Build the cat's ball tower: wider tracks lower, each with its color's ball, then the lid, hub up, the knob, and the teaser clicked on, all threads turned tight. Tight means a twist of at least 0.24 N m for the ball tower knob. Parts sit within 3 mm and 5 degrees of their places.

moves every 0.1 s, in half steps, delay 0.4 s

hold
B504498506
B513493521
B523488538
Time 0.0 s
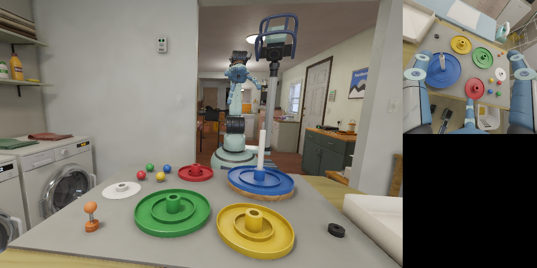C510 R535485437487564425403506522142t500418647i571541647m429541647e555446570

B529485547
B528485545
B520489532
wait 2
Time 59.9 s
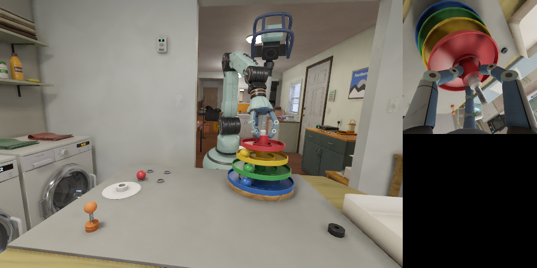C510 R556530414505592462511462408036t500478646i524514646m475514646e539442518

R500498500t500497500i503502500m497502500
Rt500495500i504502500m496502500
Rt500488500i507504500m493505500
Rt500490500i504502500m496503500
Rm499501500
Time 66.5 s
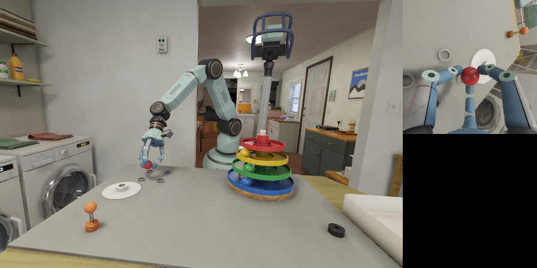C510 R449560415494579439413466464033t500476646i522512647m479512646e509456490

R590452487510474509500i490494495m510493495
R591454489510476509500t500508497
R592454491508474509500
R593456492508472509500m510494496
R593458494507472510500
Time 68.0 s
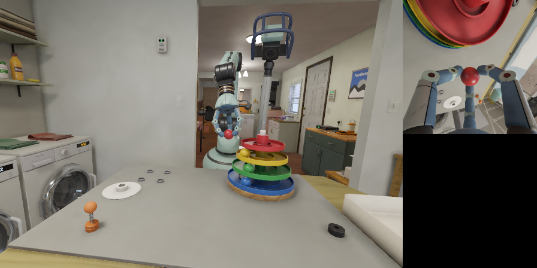C510 R526527409504592460475462411032t500476646i521512646m479512646e540442514

R506500499500498500500
hold
hold
R500500500
hold
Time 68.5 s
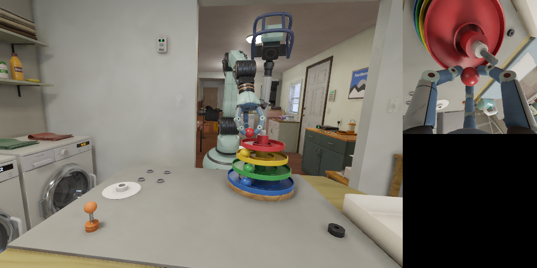C510 R543526410504593464494465407032t500476646i521512646m479512646e540442515

hold
R500512500
R500522500
R500524500
R500522500
R500520500
R500516500
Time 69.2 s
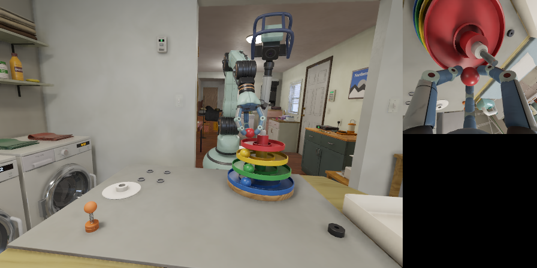C510 R543527410504593464494464407032t500476646i521512646m479512646e540442515

R500510500
R500504500
Rt500509497i491494497
hold
hold
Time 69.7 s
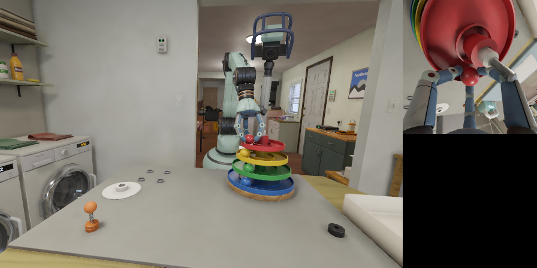C510 R543532410504593464494464407032t500476646i521512646m479512646e540443513

hold
hold
R500498500t500504498i495497498m505497498
Rt500500499i499500500m501500500
Rt500498500i502501500m498501500
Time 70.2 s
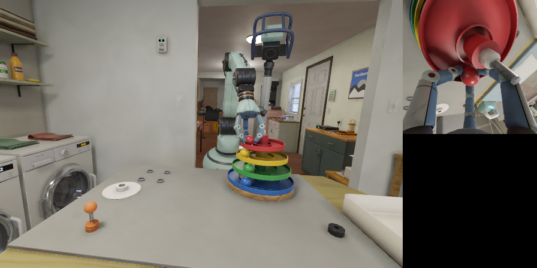C510 R543533410504593464494464407032t500476646i521512646m479512646e540443513

Rt500496500i504502500m496502500
Rt500496500i504502500m496502500
Rt500496500
hold
R500492500t500490500i509505500m492505500
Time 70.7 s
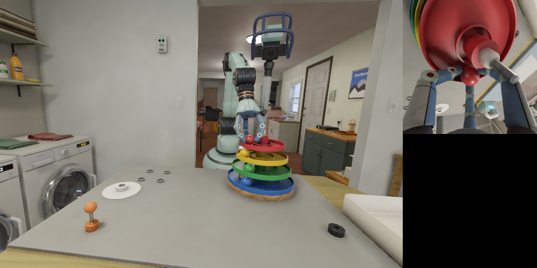C510 R543533410504593464494464407036t500474646i523513647m477513646e540443513

R499480503t500489500i510506500m491506500
R493460505m492505500
R482436504501498502500
R460440498504498505500
R431482486505498507500
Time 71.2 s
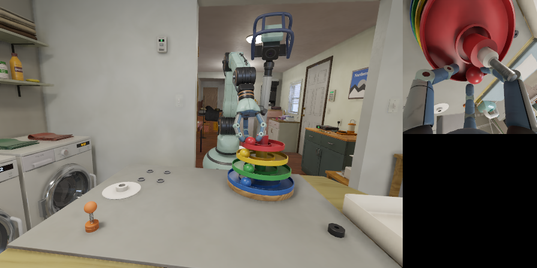C510 R543531410504593464494465407052t500466646i529517647m471517647e540443513

R408518474506496508500
R401530473507496510500
R403534477508496509500
R404536479508494509500
R403538477508494509500
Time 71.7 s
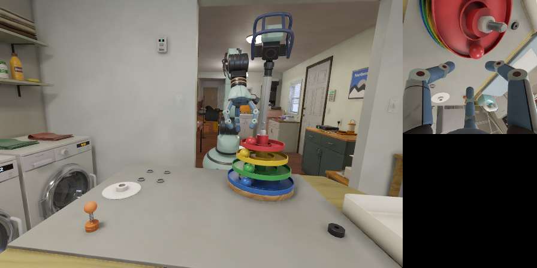C510 R531522409502594467497467406066t500459646i536521647m465520647e540442514

R404540481506494508500
R402542481508492508500
R403542483508492508500
R406544484508492508500
R405546487507490506500
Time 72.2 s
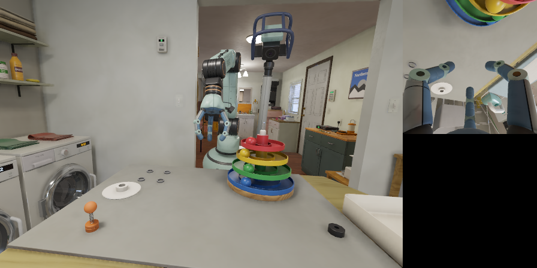C510 R504531402496597474504474403066t500459646i536521647m465521647e535446499

R405546487509490505500
R405546487508490503500
R406544489508490503500
R405544491508488503500
R407544492506488504500
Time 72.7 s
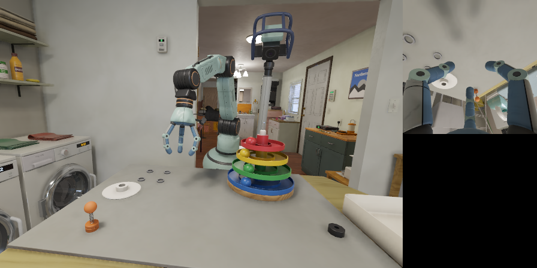C510 R478543398494598481514482403066t500459646i536521647m465521647e524455484

R407544492505488502500
R405544493507488501500
R408542494507488501500
R420536496507488501500
R445524498504492500500
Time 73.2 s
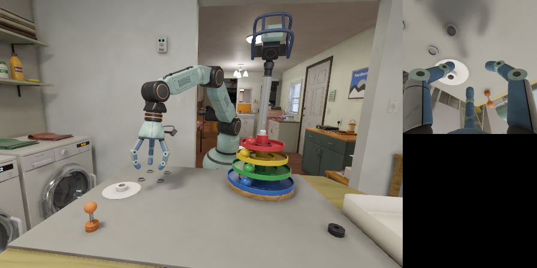C510 R451555396493599488525490404066t500459646i536521647m465521647e508470471

R467514499501496502500
R488506498
hold
R500500500500500500500
hold
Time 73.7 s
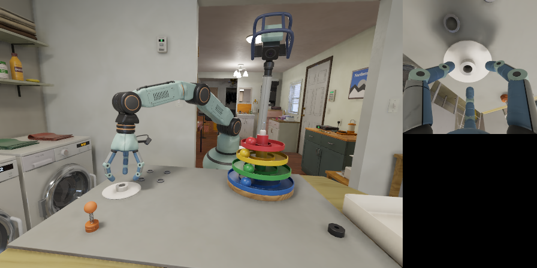C510 R431565395495600493535496406066t500459646i536521647m465521647e492490464

hold
hold
R499510498t500505500i495497500m504497500
R497522497
R497532497i495497500m504497500
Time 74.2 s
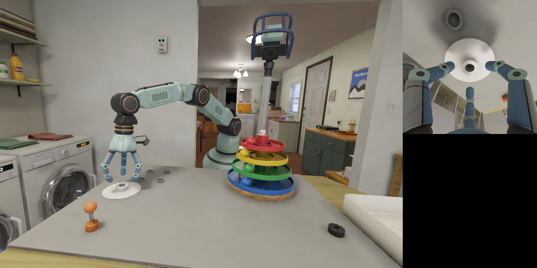C510 R430565395494600493535496406066t500459646i536521647m465521647e491492463

R499534498t500505500i495497500m504498500
R500528500i495497500m504498500
R500518500t500504500i495497500m504498500
R500508500t500504500i495497500m504498500
Rt500504500i495497500m504498500
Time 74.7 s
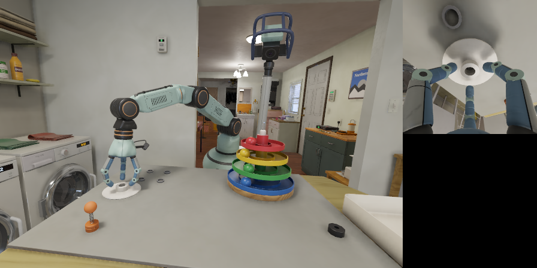C510 R430570394494600493535496406056t500464646i531518647m469518647e490494463

Rt500504500i495497500m504498500
Rt500504500i495497499m504498500
Rt500504500i495497499m504497500
Rt500499500i499500499m504497500
Rt500503499i494497498m505497498
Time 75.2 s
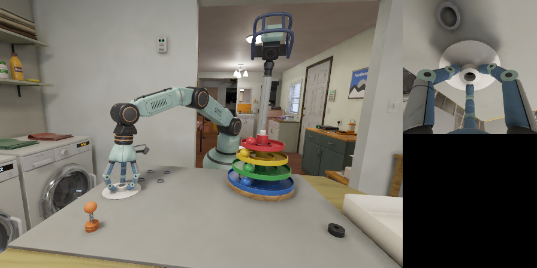C510 R430573394494600493535496406041t500471646i524514647m474515647e490495462

Rt500508497i489494495m509495496
Ri489493495
hold
Ri490494496
hold
R500498500
R500484500
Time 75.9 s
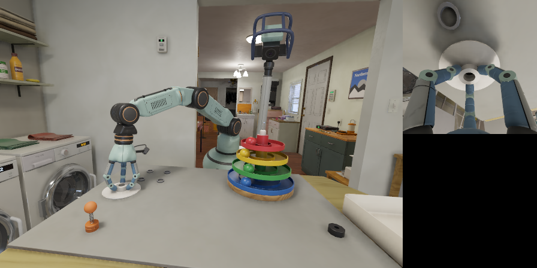C510 R430573394494600493535496406035t500473646i521512646m478513646e490495462

R506464499500498500500
R529444501500494500500
R553430501500492500500
R574432500500488500500
R588438501500486500500
R593442503502484499500t500509497i489492496m510495496
R594440505502484499500t500510496i488491495m511494495
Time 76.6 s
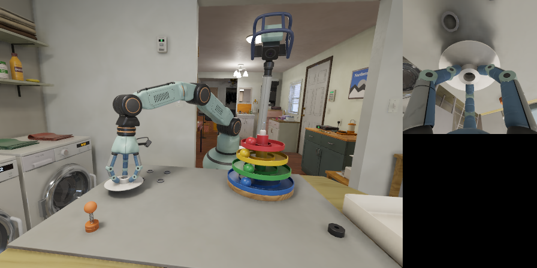C510 R434564394494600493538495408035t500473646i521512646m478513646e492490463

R593438503501484497500t500511496i487491494m513493494
R589436505501484497500
R588436507500482500500i486491493m512493495
R588436507500482500500
R589436509501482497500t500510496i488492494m510494495
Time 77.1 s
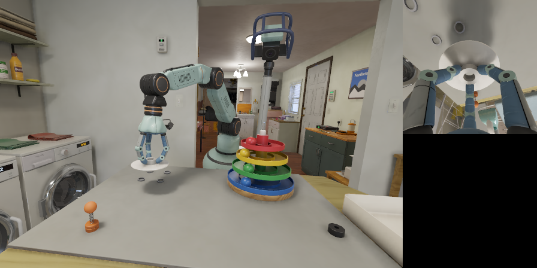C510 R458547395495600492550496414035t500473646i521512647m478513646e508471469

R589436509501482497500t500511496i487491494m512494495
R587438510502482499500
R591438513500480500500
R593440514500480500500
R592446517501480497500
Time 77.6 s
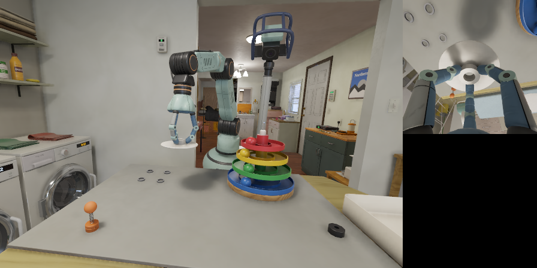C510 R483530397497600491564495423035t500473646i521512647m478512646e522459479

R594450516501478497500
R597454517502476499500
R598462521500476500500
R602468523499476498500
R604478524501474497500
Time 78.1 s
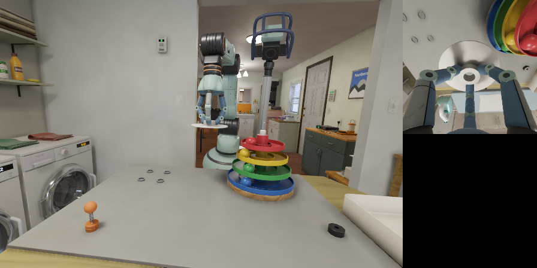C510 R508514401498600491577496437035t500473646i521512647m478513646e532451489

R604490524502472499500m511493495
R603500525500472500500
R596508526501474497500
R572510519501480497500
R544508511499488498500
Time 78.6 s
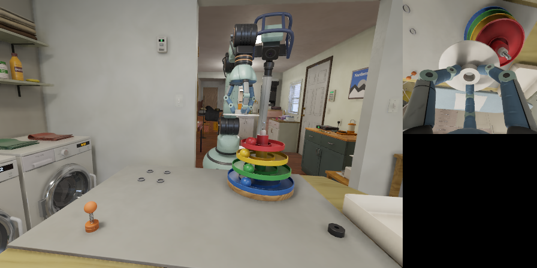C510 R536505407500600491590496457035t500473646i521512647m478513646e539446498

R522504506499494498500t500510497i489492495m509494497
Rt500508498i491493496m507495498
R500500500t500508497
R498500501502500499500
Rm508496497
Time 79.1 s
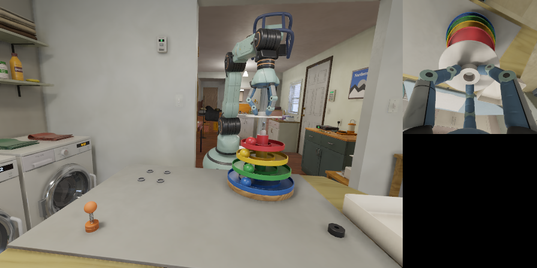C510 R556507412502600491597496474035t500473646i521512647m478512646e541445503

R500500500
hold
hold
R501514497
R501528497503500501500
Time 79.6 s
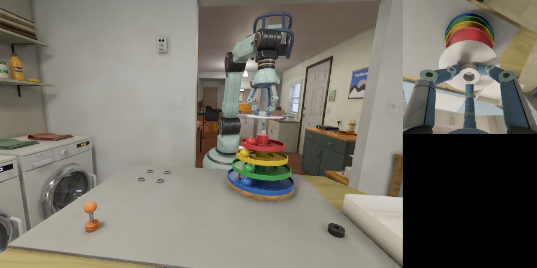C510 R556507413502600492597496475035t500473646i521512647m478512647e541445503

R502540499
R502544499
R500540500
R500532500
R500526500
R500524500
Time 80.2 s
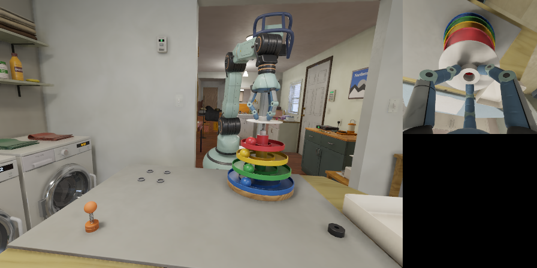C510 R556513412502600493597496475035t500473646i521512647m478513647e541445502

R500522500
R500516500
hold
hold
hold
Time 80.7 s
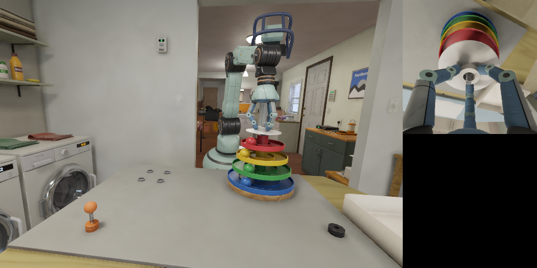C510 R556521412502600493597496475035t500473646i521511647m478512646e542445501

Rt500507498i493495497m505496498
Rt500502499i498498499m502499499
Rt500499500i501501500m499501500
Rt500497500i503502500m497502500
Rt500495500i504502500m496503500
Rt500492500i509505500m493504500
Rt500495500i507504500
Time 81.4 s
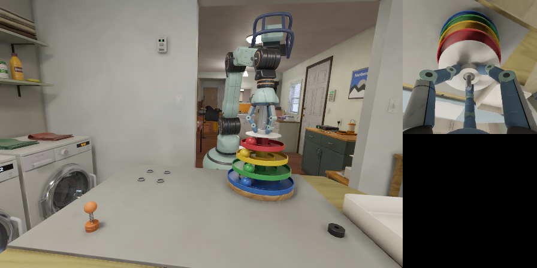C510 R556523412502600493597496475037t500472646i522512647m477513646e542446501

R500494500t500505500i495498500m504498500
R500480500t500505500i495498500m504498500
R501460497t500505500i495498500
R504434489498502501500t500505500i494497500m504498500
R511432471494506502500m504498500
R524464439488510503500t500505500i495497500m504498500
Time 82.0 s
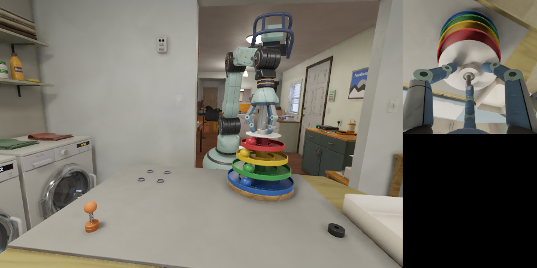C510 R556523412502600493597496475051t500466647i529516647m471516647e542446501

R534500413484514503500t500505500i494497499m504497500
R537528403481516502500t500505500i495497499m504497500
R534542409479516502500t500505500i495497500m504497500
R531554415479516502500t500505500i496498500m505498500
R530562419480514500500t500505500i496498500m505498500
